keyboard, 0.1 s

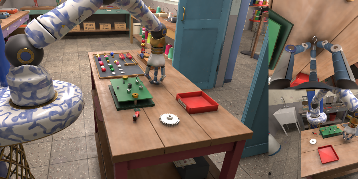R 113 431 990, 0 100 1, 94 0 34, 18, tips 0 -16 146, 17 10 146, -14 8 146. Base. Camera 1300, 1 44 90, 100 -2 0

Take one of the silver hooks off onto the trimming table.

> r7 z17 thumb 0 -1 1
